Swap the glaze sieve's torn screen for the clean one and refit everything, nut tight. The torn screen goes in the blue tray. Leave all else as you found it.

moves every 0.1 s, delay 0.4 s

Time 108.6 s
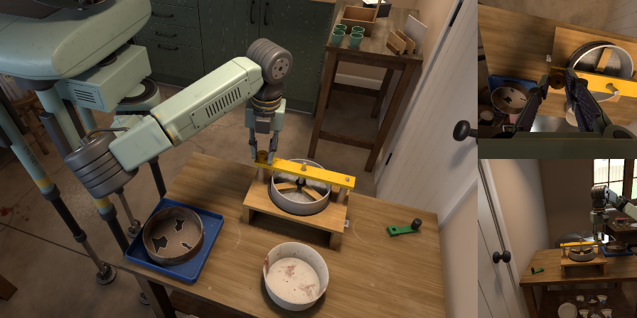C544 R510636393500600500596501474028e434599350

R500501501500551501500e500498501
R500501501500551501500e501502499
R500501501500551501500e503504498
R500501501500551501500e500499500
R500501501500551501500e500499500
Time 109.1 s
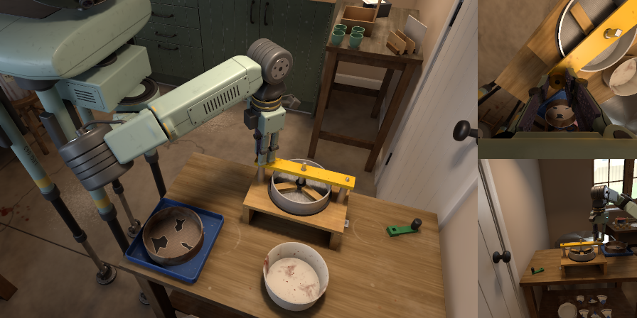C544 R510636393500600500544501410028e433597351

R500501501500551501500e501502499
R500501501500551501500e501502499
R500501501500552501500e500500500
R500501501500552501500e500500500
R500501501500552501500e500499501
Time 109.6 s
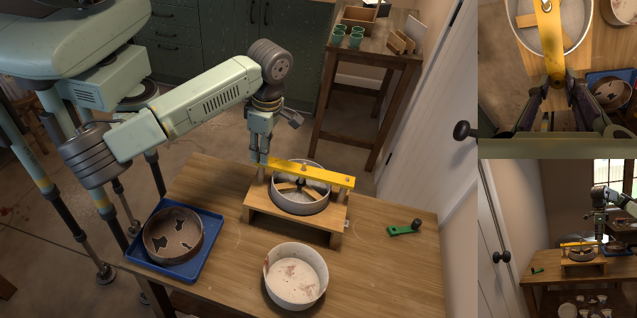C544 R510636393500600501445500417028e433596351

R500501501500551501500e501500500
R500501501500551501500
R500501501500543501500e497492504
R500501501500533501500e501500500
R500501501501518501500
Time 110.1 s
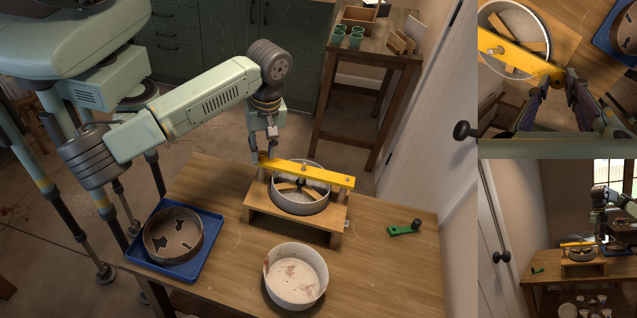C544 R510636393500600501400500495028e433597351

R500501501501506501500
hold
hold
R500500500500500500500
hold
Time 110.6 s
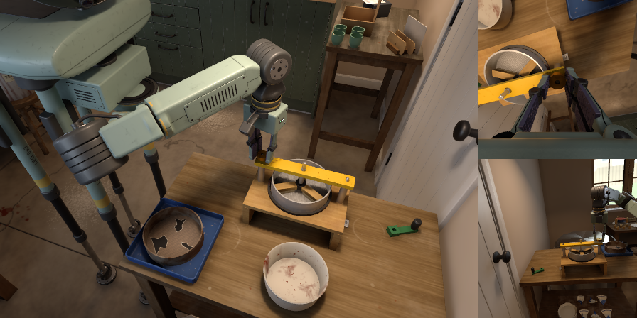C544 R510636393500600501419500559028e431594352

hold
hold
R500500500500500500510
R500501501500499500509
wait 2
R500500500501495501500
R500500500501484501500
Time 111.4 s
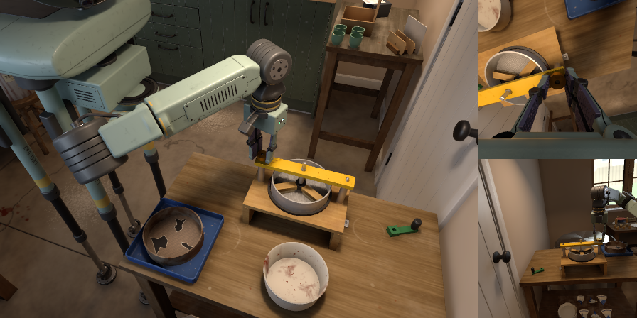C544 R510636393500600501421500561028e431594352

R500500500500470500500
R500500500500458499500
R500500500500452499500e516528489
R500500500500449500500e513520493
R501501500500447500500e507509497
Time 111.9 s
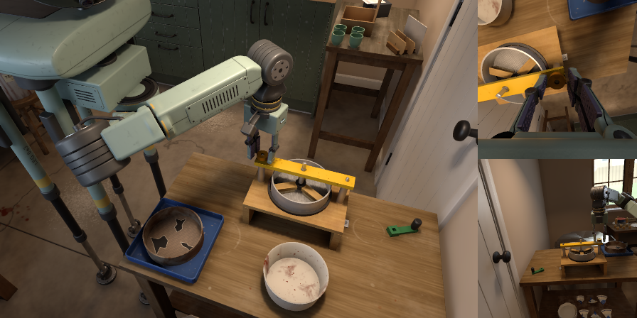C544 R510637394499600501414498552037e433596351

R500500500500449500500e501500500
R500500500500448499500e500500500
R500500500501447499500e500500500
R500500500501448500500e500499500
R500500500500448500500e500499500
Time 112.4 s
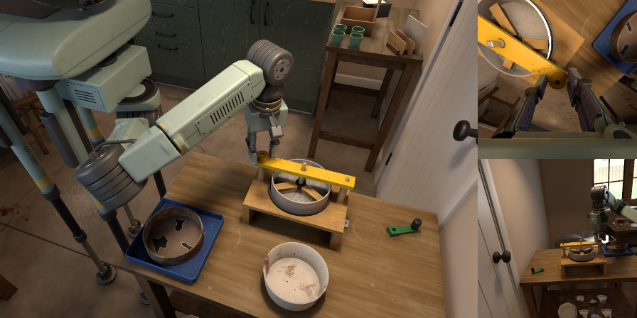C544 R510637393499600501403499476037e438606347

R500500500500448499500e502500501
R500500500500447499500e500501500
R500500500500448499500e500500500
R500500500500448500500e500500500
R500500500501447500500e498499500
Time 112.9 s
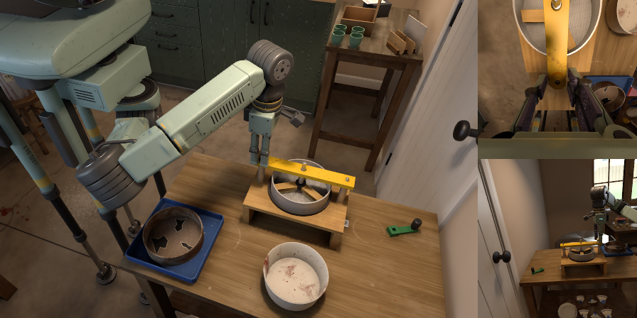C544 R510637393499600501473501404037e438606347

R500500500501448500500e497496501
R500500500500447499500e500500500
R500500500500448499500e501503499
R500500500500449500500e499498501
R500500500500448500500e501500500
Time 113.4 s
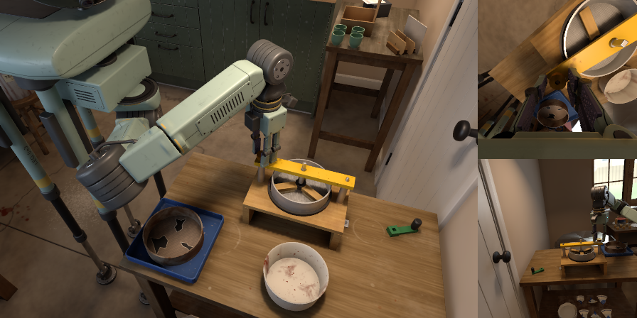C544 R510637394499600501564501423037e438606347

R500500500500447500500e501502499
R500500500501448500500e498498500
R500500500501447500500e500500500
R500500500500447499500e500502499
R501500500500447499500e498499500
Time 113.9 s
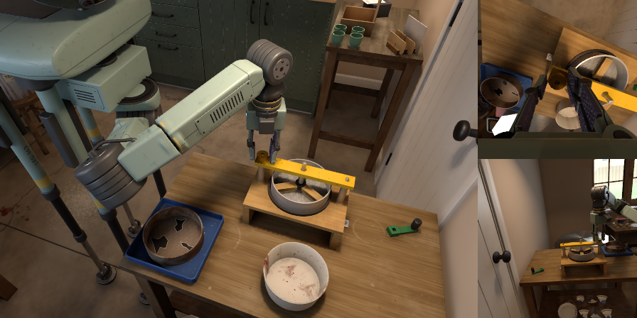C544 R510636394499600500599501510037e438606347

R500500500500447499500e500500500
R500500500500451500500e500500500
R500500500500458500500
R500500500500471500500e506509498
R500500500500486500500
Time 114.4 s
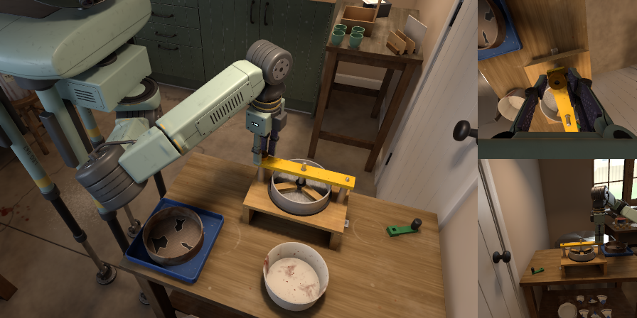C544 R510637393500600501548499588037e438606347

hold
hold
R500500500500500500482
hold
hold
